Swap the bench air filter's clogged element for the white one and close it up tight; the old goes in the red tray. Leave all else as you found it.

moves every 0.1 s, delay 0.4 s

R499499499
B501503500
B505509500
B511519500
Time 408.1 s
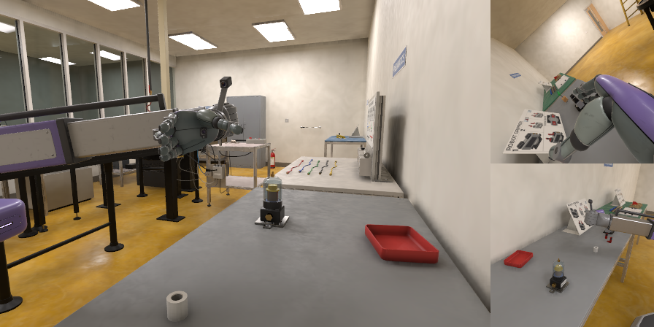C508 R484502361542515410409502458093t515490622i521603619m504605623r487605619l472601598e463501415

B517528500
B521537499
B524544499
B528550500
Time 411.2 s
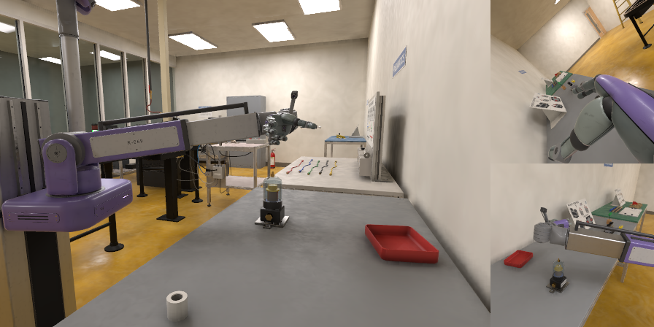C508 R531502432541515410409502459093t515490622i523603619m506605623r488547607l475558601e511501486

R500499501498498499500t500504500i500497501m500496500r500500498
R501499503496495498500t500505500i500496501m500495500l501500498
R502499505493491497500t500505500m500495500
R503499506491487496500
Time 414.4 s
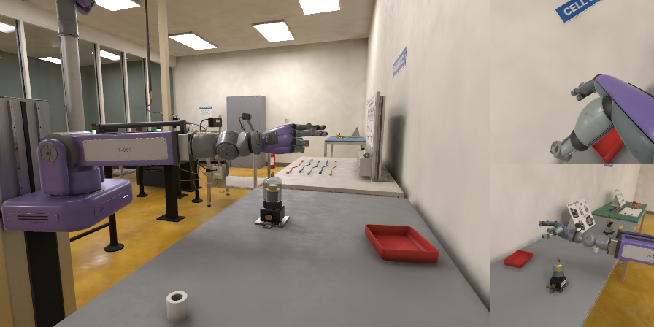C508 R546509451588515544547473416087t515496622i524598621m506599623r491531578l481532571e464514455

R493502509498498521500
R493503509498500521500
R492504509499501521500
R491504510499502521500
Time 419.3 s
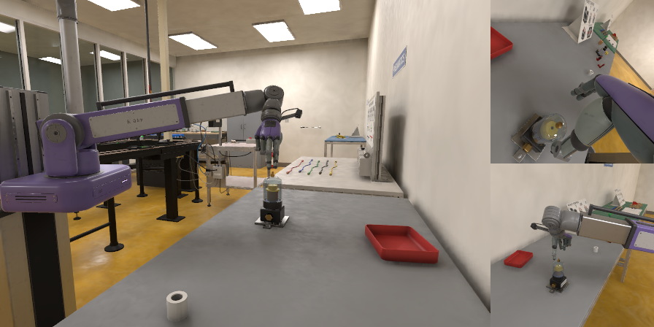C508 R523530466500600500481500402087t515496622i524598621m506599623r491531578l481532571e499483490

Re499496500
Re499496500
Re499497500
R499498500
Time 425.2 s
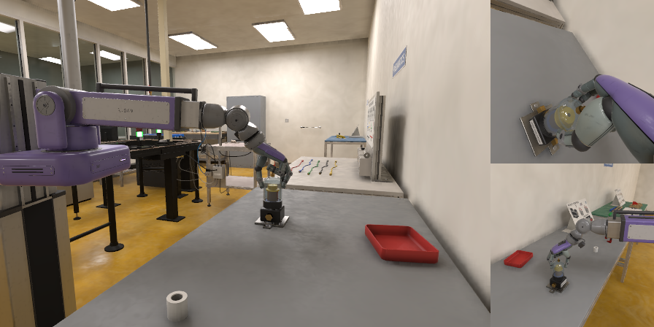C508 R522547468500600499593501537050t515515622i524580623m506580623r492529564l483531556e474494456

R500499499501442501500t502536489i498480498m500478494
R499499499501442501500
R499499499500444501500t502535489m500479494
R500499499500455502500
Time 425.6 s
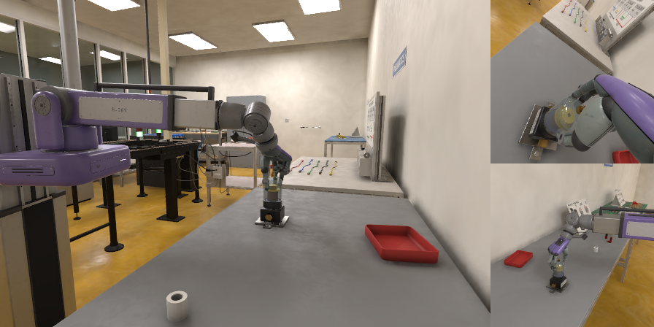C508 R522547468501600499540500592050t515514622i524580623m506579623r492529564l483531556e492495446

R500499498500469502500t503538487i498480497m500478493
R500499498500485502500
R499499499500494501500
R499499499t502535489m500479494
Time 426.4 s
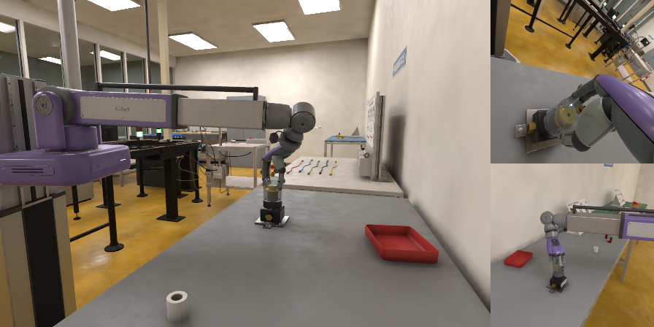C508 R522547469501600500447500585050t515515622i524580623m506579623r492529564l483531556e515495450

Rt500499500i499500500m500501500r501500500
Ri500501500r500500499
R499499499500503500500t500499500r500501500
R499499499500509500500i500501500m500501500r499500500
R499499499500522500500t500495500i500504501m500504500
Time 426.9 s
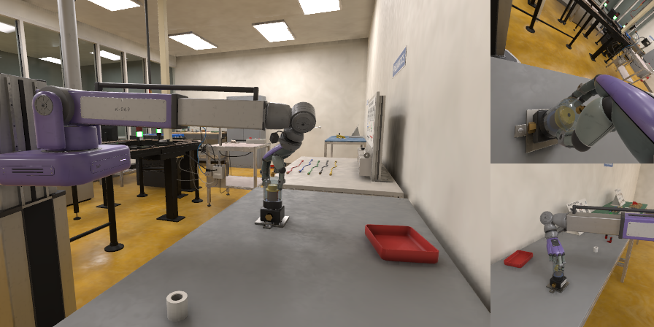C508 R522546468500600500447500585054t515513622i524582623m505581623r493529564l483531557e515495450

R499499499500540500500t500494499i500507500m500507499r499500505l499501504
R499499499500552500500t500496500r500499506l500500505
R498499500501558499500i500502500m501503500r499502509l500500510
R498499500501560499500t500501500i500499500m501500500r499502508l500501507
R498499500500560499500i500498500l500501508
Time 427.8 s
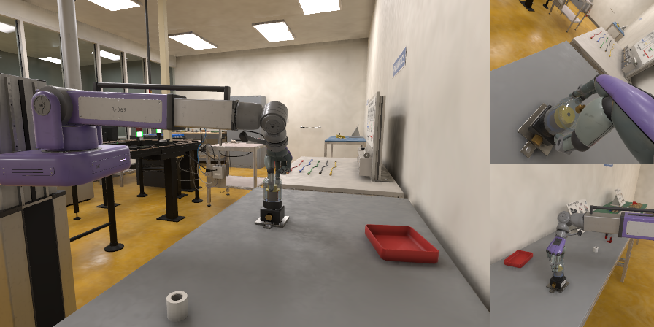C508 R522547468499600500541500591066t515507622i524588623m506588623r491530575l482532566e487495447

R499499500499558499500
R500498501499557498500
R500498501499557499500
R500499501498558499500
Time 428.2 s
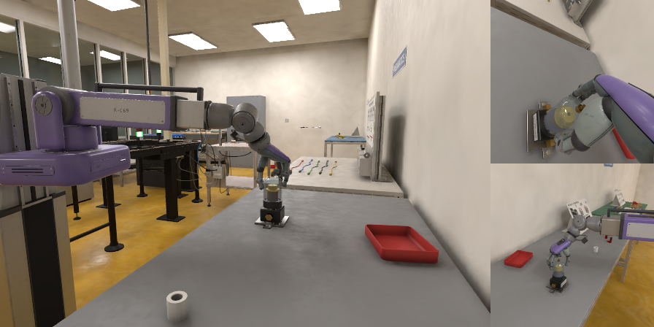C508 R522547468498600501595501532064t515508622i524587623m506587623r491531578l482532570e471494460

R500499500498559500500
R500499499498560500500
R500499499499559500500
R500499500499559500500
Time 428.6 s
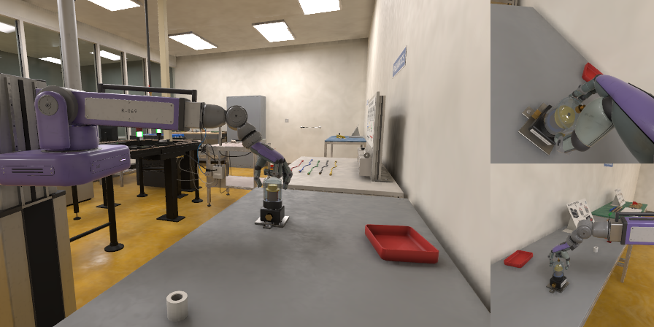C508 R522547468499600502590502456064t515508622i524587623m506587623r491532578l482532570e471494477

R500499500499559501500
R500499500499560502500
R499499499500553502500t500503500i500496500m500497500
R499499499500540502500t500506500i500495500m500493500
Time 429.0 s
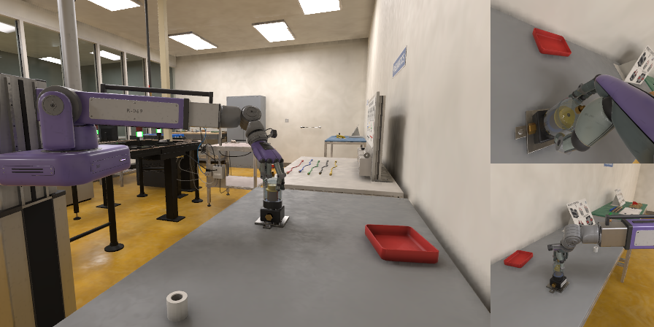C508 R522547468501600501531501405064t515508622i524587623m506587623r491532578l482532570e487495490

R499498499500524501500t500509500i500495500m500495500
R499498500500511501500t500503500i500495500m500495500
R499499499t500497500i500495500m500495500
Rt501512498i499492500m500492499r500499498l501500499
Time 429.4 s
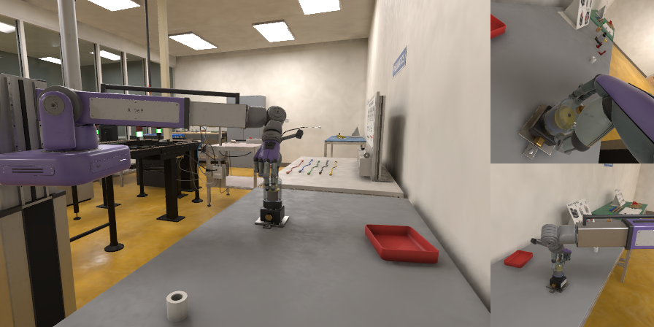C508 R522547468501600501457501410062t515509622i524585623m506586623r491532578l482532570e506495491

R499499499500494500500t503531492i498484499m500484496r500499496l501499497
R499499500500484500500t505546484i498476496m499476492l501499496
R499499500500470500500t504544484i498475496r500499496l502499496
R499499499500456500500t504545482i498472494m499474491r500499496l502500496
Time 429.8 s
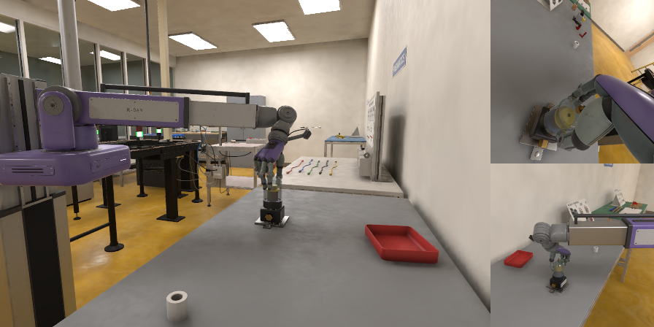C508 R522547468500600500444500417054t515511622i524581623m506581623r491532578l482532570e509495490

R499499499500447500500r500499496l501500496
R499499499500443499500t504543483i497474495m500475492r500499496l501499496
R499499500500443499500t503538487i497478497m501479494r500499496l500499496
R498499500499442499500t502530491i498483498m501483496r500499496l500500496
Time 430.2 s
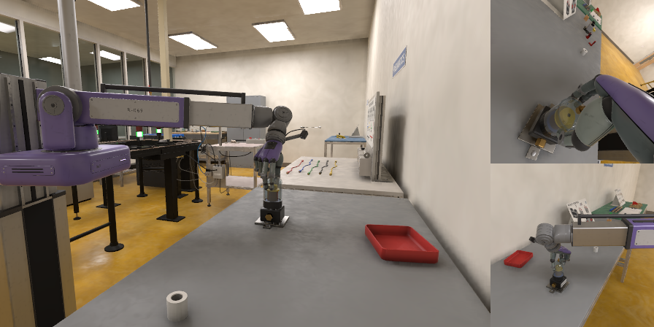C508 R522547468500600501469500405049t515515622i524580623m505579623r491531575l483531566e500495492

R498500500499442499500t500522495i499487499m501488497r500499496l500500497
R498500499500442499500t499514497i499490499m501491498r500499496
R499500499501442499500t499510498i498492500m501493499r500500496l500500498
R499500499501442499500i498491499m501491498r500500496
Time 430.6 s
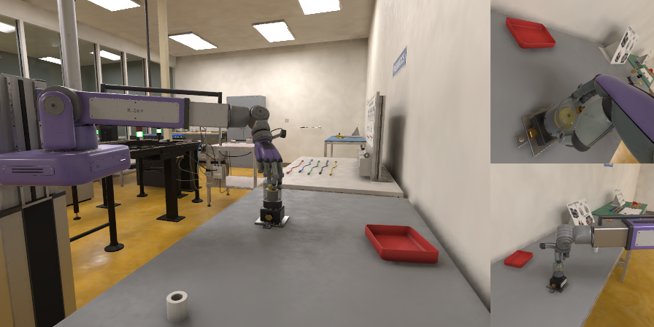C508 R522546468499600501544501410050t515515622i524579623m505579623r492529570l484530560e480494486

R498499499501442499500t500517496i498487499m500488497l500501500
R498500499501443499500t501530492i498480498m500481495r500501498l501500502
R499499499501442499500t503543484i497473496m499474492
R499499499501442499500t504544483i497472495m500473491r500501498l501500501
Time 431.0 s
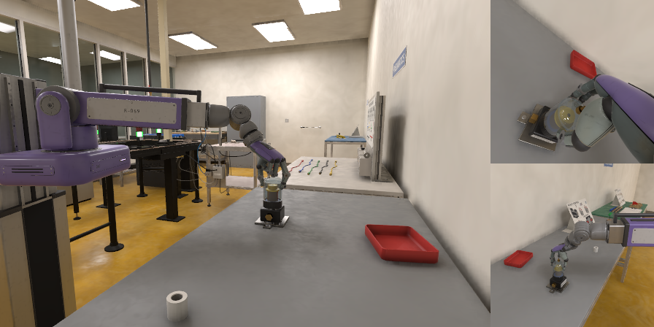C508 R522546469499600500595501468051t515514622i524581623m506580623r492528566l483530557e470494471

R499499498501442500500t504545482
R499499498502442500500t504544483i497474495m500475492r500500497
R499499499502442501500t503540486i497476496m500477493
R499499499501442501500t502534489i497480497m500481495
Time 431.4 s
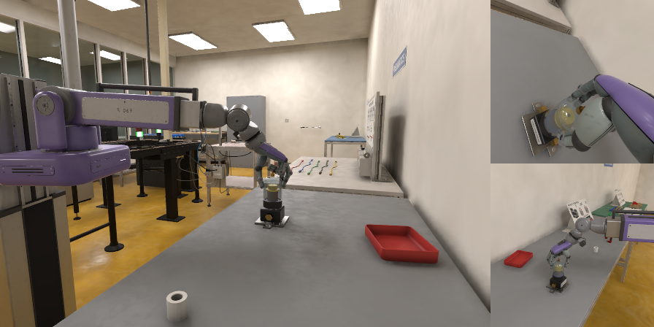C508 R522546469500600499590501544050t515515622i524579623m505579623r492529566l483531557e476494455

R500499499501442501500t501526493i498485498m501485496l501500500
R500499499501442501500t501518496i498489499m501489498
R500499499501448501500t500512497i499491499m501492498
R500499499500461501500t500510498i499492499m501493498l500500501
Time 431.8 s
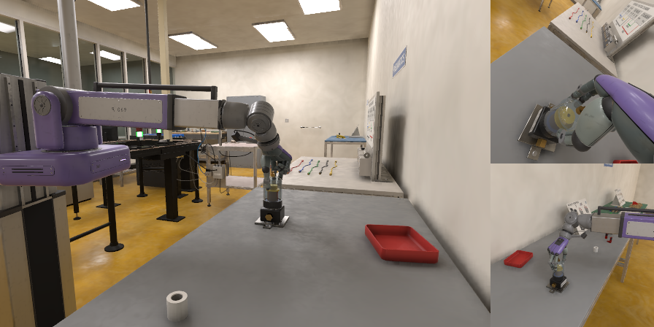C508 R522546469501600499531501595049t514515622i524579623m505579623r492529565l483531557e494494446

R499499499500476501500t499512498i498490499m501490498
R499499499500489501500t500522495i498485499m500485497r499500499l500500502
Rt502535489i497478497m500479494
Rt503541486i497475496m500476493
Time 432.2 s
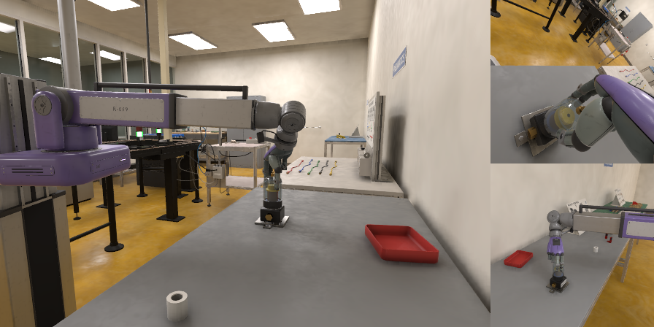C508 R522546468501600500460500592051t515515622i525580623m506580623r492529564l484531556e512495449

Ri497476496
Rt502533490i498481497m500481495r500500499l500500501
Rt501513498i499493500m500493499l501500500
Rt500499500i499500500m499500500r500500499l501500500
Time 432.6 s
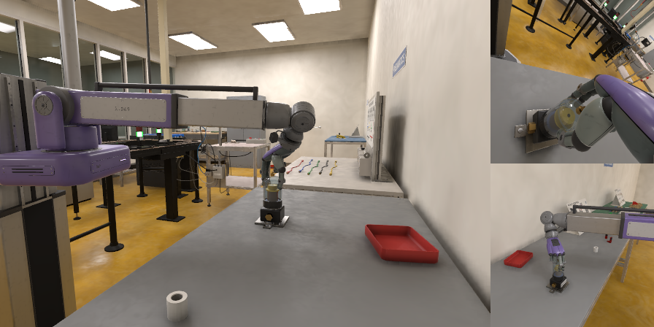C508 R522546468500600500447500585050t515515622i525579623m506579623r492529564l483531557e515495450

Ri499501500m500501500r500500499l501500500
R499499499500501500500t500499500r499500500
R499499500500506500500t500499500i500501500m501500500r499500500
R499499500500513500500t500497500i500502500m500502500r499500500
R499500499500529500500t501494499i500506500m500506499r500500503l500500502
R499500499500545500500t501494499i499505500l500500505
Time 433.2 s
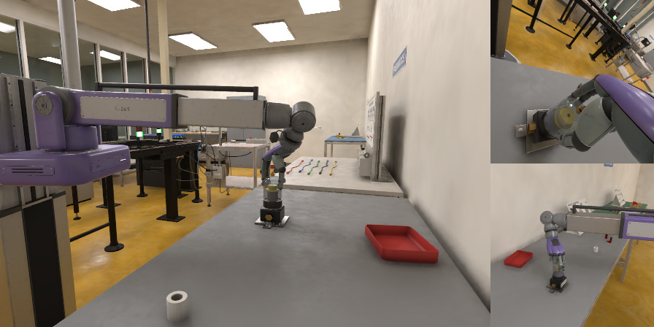C508 R522546468500600500447500585054t514513622i525582623m506582623r492529564l483531556e515495450

R498499499501556499500t501497500r500502509l500501510
R498498500501559499500t500500501m500501500l500500507
R498498500501559499500t500502500r500501506l500500506
R499499500500559499500r500501503l500500505
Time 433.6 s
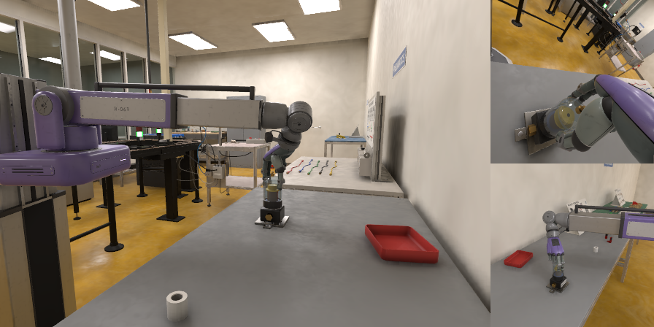C508 R522546468500600499472501596062t514509622i525585623m506585623r491529566l483531557e506495446

R499499500500560499500r500501503
R498499500500559499500
R498499500500559499500l500501502
R499499500499559499500r500500501
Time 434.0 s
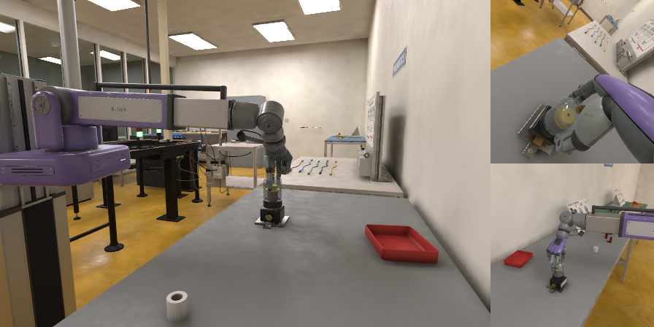C508 R522546468499600500549500587065t515508622i524587623m506588623r491530575l482531566e485494448

R499499501499558499500
R499499501499557499500l500501501
R500499500498557499500l500501501
R500499500498558499500l500501501
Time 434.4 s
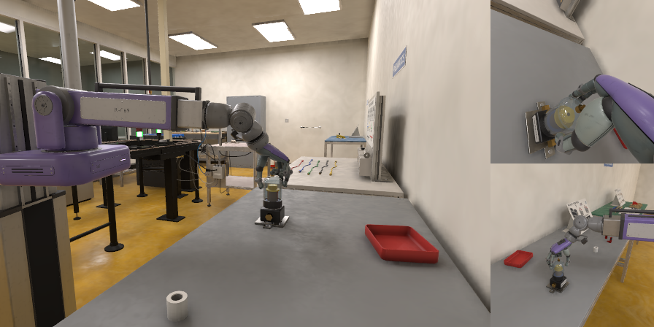C508 R522546468498600501597501525064t515508622i524587623m506587623r491531578l482531569e471494462

R500498500498559500500
R500499500499560500500
R500499499499559500500
R500499499499559501500
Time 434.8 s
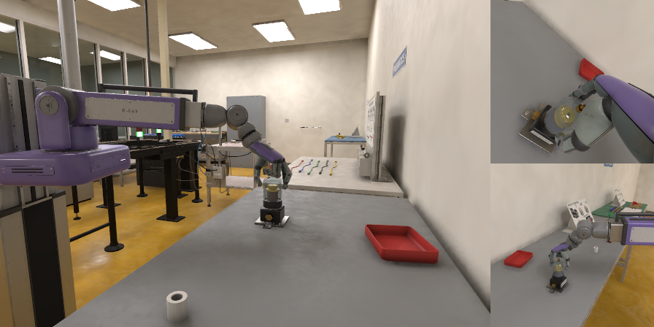C508 R522546468499600502586501449064t515508622i524587623m506587623r491531578l482532570e472494479

R500499500499559502500
R500499500499558502500t500499500i500499500m500499500
R499499500499547501500t500503500i500496500m500495500
R499499499500534501500t500506500i500492500m500492500
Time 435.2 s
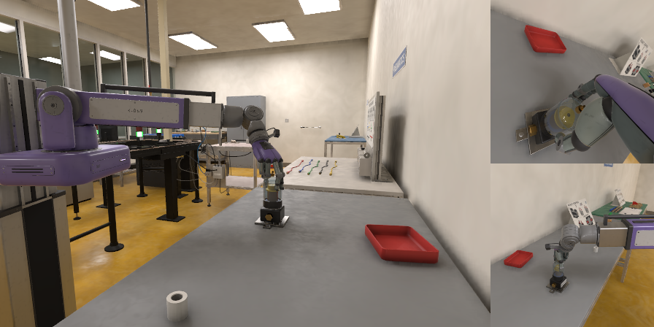C508 R522546468501600501522501403064t515508622i524587623m506587623r491531579l482532570e489494490

R499499499500519501500t500510500i500495500m500495500
Ri500496500m500495500
R499499500500501501500t501501500m500498500r500500499
R499499499501498501500t503519497i499488500m500488498r500499496l501500498
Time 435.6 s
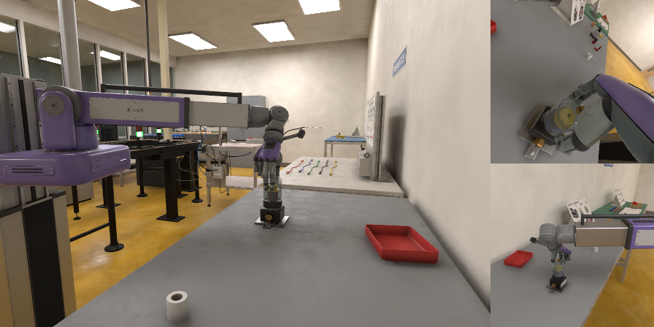C508 R522546468501600500453501412061t515509622i524585623m506585623r491531579l482532570e507495491

R499499499500490501500t504536489i498479497m500479494l501499496
R499499499500480500500t505544484i497475496m499475492r500499496l502499496
R499499500500465499500r500499496l502499496
R499499500500452499500t505545482i497473495m499474492r500499496l502500496
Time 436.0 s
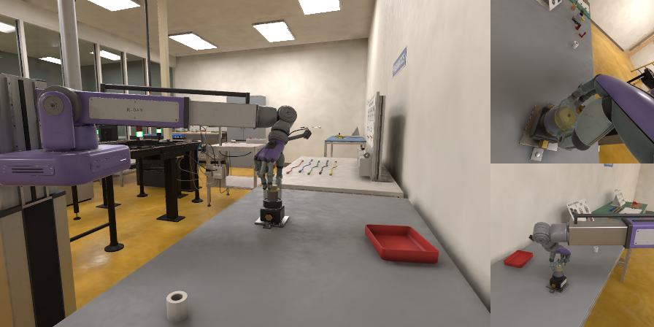C508 R522546468500600500444500417054t515513622i524582623m506581623r491531578l482532570e509495490

R499499500500444500500r500499496l501499496
R499499499499442500500t503542483i499475495m501476492r500499496l501499496
R499499499499442499500t502538487i499478497m501479494r500499496l500499496
R499499499500443499500t501531491i499482498m501483496r500499496
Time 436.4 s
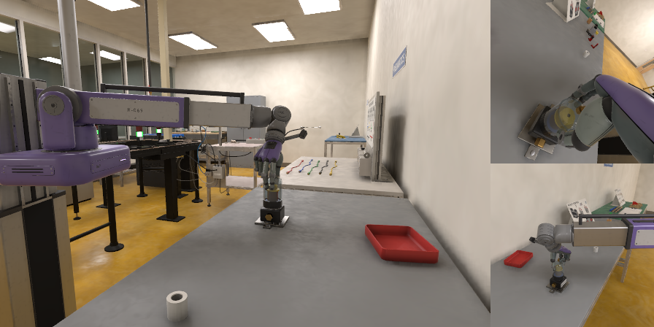C508 R522546468500600501475501403049t516515622i523580623m505579623r492530574l483531565e498494492

R499499500500442499500t500523494i498487499m501487497r500499496l500500498
R498499500500442499500t499516496i499490499m501490498r500499496l500501498
R498499499500443499500t499511498i499492500m501492499r500500496
R499499499501443499500m501491498
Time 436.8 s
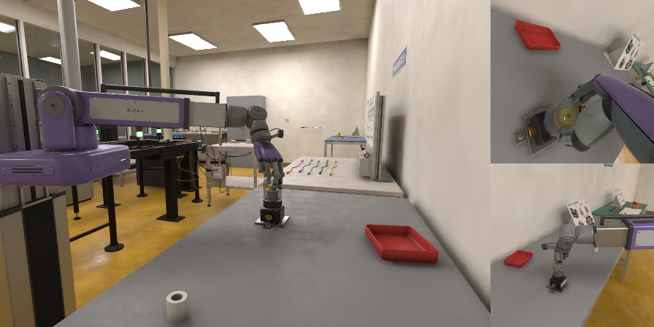C508 R522546468499600500551501414049t516515622i524579623m505579623r492529570l484530560e478494485

R499499499501442499500t500518496i498487499m500487497
R499499499502442499500t501531491i498480498m500480495r500501498l501500502
R499499499502443499500t504545482i497473495m499474491l501500501
R499499499502442499500t504545482m500474491
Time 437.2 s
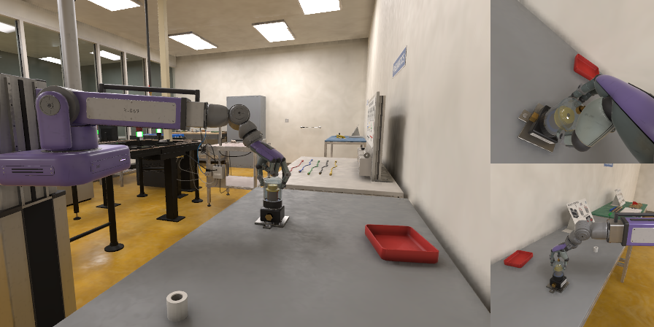C508 R522546469498600499597501475051t515514622i524581623m506580623r492528566l483531557e470494470

R499499499501442500500t504546481i497473495m500474491
R499499499501442500500t504544483i498474495m500475492r500500498
R499499499501442501500t504541485i498476496m500477493
R499499499501442501500t503534489i498480497m500480495l500500499
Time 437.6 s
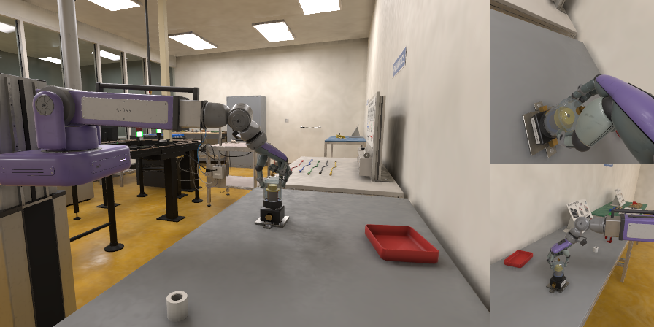C508 R522546469500600499586501551049t515515622i524579623m505579623r492529565l483531557e477494453

R500499499501442501500t502526493i498485498m501485496r499500498
R500499499501444501500t501518496i498489499m500489498
R500499499501454501500t501512497i498492499m500491498
R499499499501467502500t500509498i498493500m500492499l501500501
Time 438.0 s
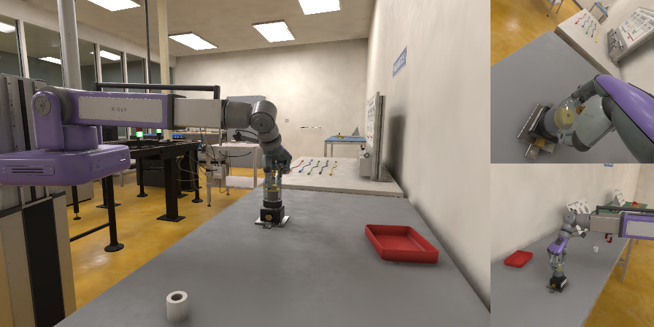C508 R522546469501600499524501597049t514515622i525579623m506579623r492529565l483531557e497494446

R499499499500481501500t500512497i498490499m501490498
R499499499500492501500t500522495i498486499m501486497l501500503
Rt502535489i498478497m500479494r500501500
Rt504544483i498474495m499474491
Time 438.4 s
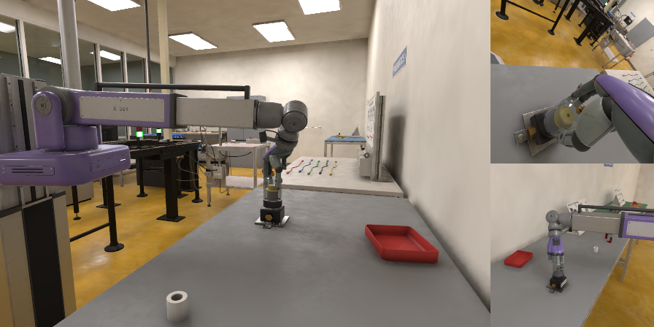C508 R522546468501600500457501590051t515514622i524580623m506580623r492529564l483531556e513494449

Rm499475492r500500498l500500501
Rt502528493i498485498m500485496r500500499
Rt500505499i499498500m501498500l500500499
Rt500499500i499501500m501501500
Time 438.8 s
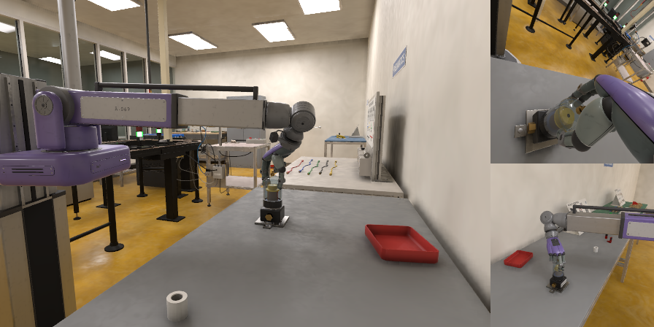C508 R522546468500600500447500585050t515515622i524579623m506579623r492529565l483531557e515494450

Rt500499500i500501500m501501500
R499499499500502500500t500498500
R499499499500507500500i500501500m500501500
R499499499500518500500t500496499i500504500m500504500
R499499499500536500500t500495500i499506500m500507500r500500503l500499505
R499499500501551500500m500505500r499501506l500499507
R498499500501558499500t500498500i499502500m500502500l500500507
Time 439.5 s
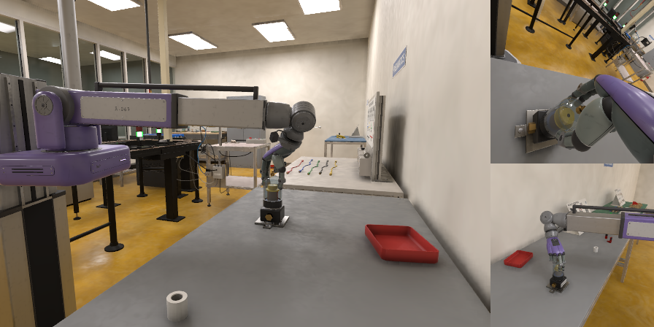C508 R522546468500600500448500586055t515512622i525582623m506582623r492529565l483531556e514494450

R498499500500559499500l500501505
R498499500500559499500r500501503l500502508
R499499500500559499500r500501503
R499499500500559499500r500501503
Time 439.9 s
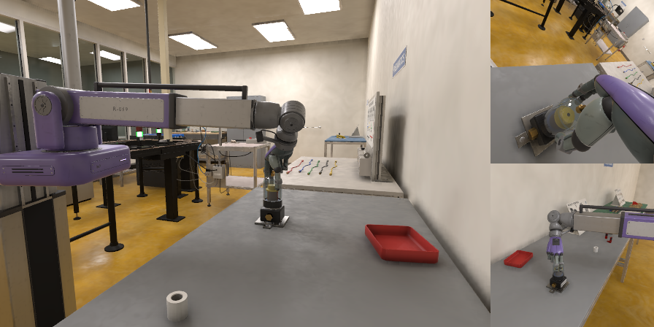C508 R522546468499600500498500600065t514508622i524588623m506588623r492530569l482530561e499494445

R499499500500559499500r500501503
R498499500499559499500r500500502
R499499500499559498500
R499498501499558498500r500500501l501501501
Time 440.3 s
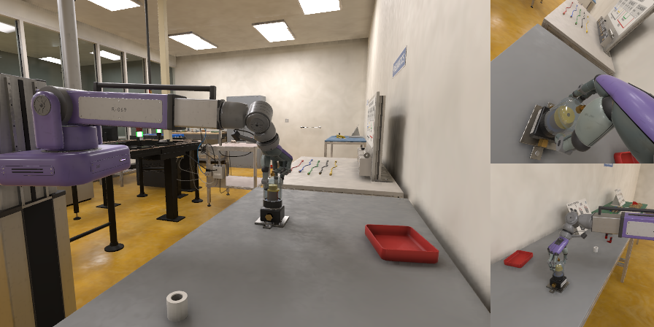C508 R522546468499600500571501570065t515508622i523587623m506588623r492531574l482531568e479494452

R500498501499557499500
R500499500499558500500
R500499500498559500500
R500499499498559500500
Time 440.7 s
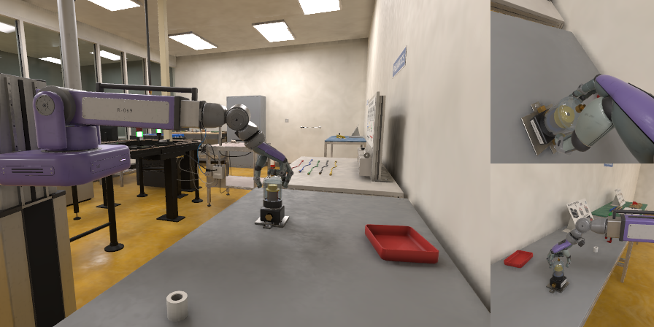C508 R522546468499600501600501497065t515508622i523587623m506587623r492532577l482532570e469494468

R500499500498559500500
R500499499499560500500
R500499500499560501500
R500499500499559502500
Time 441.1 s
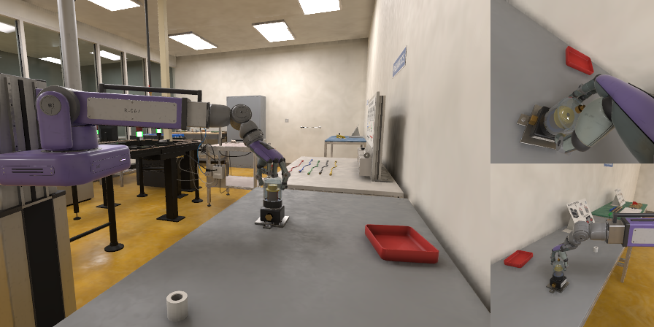C508 R522546468500600502568502427065t515508622i523587623m506587623r492532578l482532570e477494484

R500499500499555502500t500502500i500497500m500498499
R499498499499542502500t500505500i500495500m500494499
R499498499500527501500t500509500i500495500m500495500
R499499499500513501500t500509500i500495500m500495500
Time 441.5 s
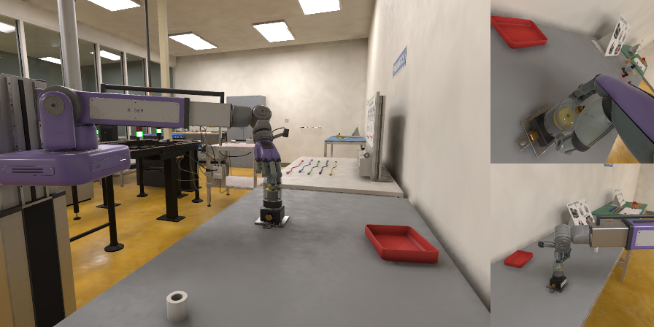C508 R522546468501600501494501400065t515508622i523587623m506587623r492532578l482532570e497494492

Rt500501500i500495500m500495500
Rt501495500i500499500m500495500
R499499499500496500500t502509499i500494500m500494499r500499499l500500499
R499499500500486500500t503529493i499485499m500486497r500499496l501499497
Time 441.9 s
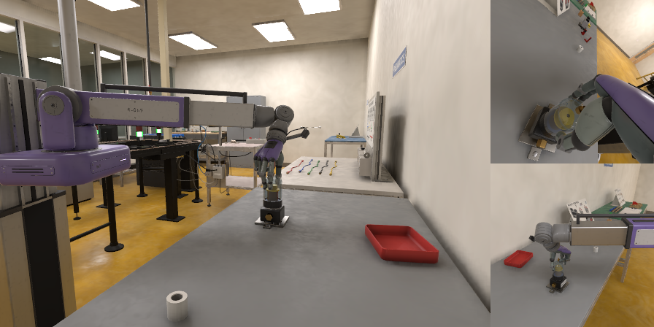C508 R522546468501600500446500416055t514513622i523583623m506583623r492532578l482532570e509494490

R499499500500474500500t504545485i498476497m499477493l502499496
R499499499500459500500t504544484i498475496m500476492r500499496
R499499499500449500500t504545482i498472494m500473491r500499496l502500496
R499499499500444500500r500499496l501499496
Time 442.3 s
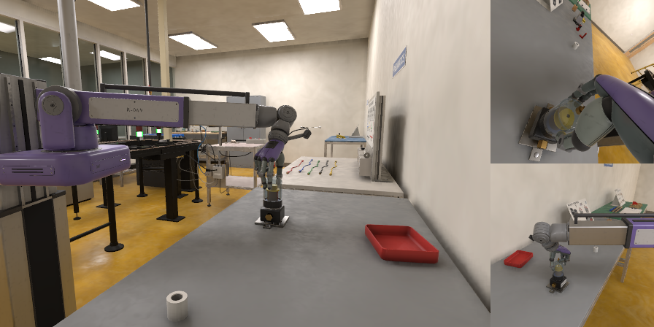C508 R522546468500600500447500415053t515513622i524580623m506580623r492532578l482532570e507494491

R499499499500442499500t504544482i497474495m499475492r500499496
R499499500500442499500t504540485i496478496m499478493r500499496l501499496
R499499500500442499500t503532491i497483498m499483496r500499496l501500496
R498500499500442499500t502522495i498487499m501488498r500499496
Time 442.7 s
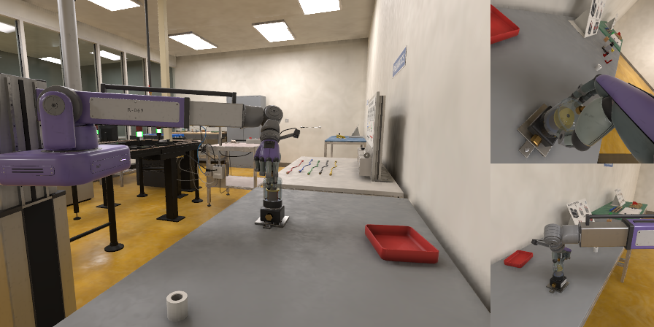C508 R522546468499600500502500400049t515515622i525579623m506579623r492530573l483531565e491494491

R498500499500443499500t501516496i499490499m501491498r500499496l501500498
R498500499501443499500t500510498i499492500m501493499r500500496l500500498
R499500499501442499500t499509498r500500496l500501498
R499499499501443499500t500516497i499488499m500488497l500501500
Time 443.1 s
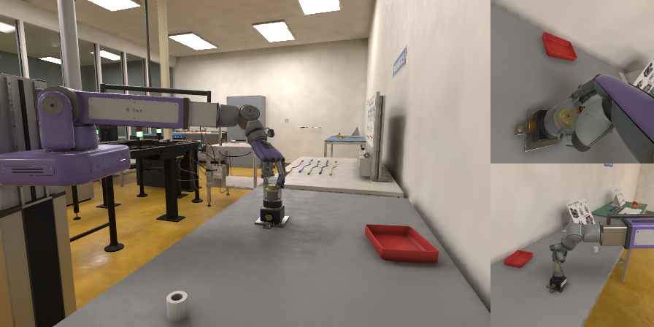C508 R522546468499600500573501431050t515515622i524579623m505579623r492529569l483530560e473494480

R499500499501442499500t501529492i498481497m500482495r499501498
R499500499502443500500t504543484i497473495m500474492
R499499499502442500500t504545483i497473495m500474492
R499499499502442500500t504543483i497474495m500475492r500500498l501500500
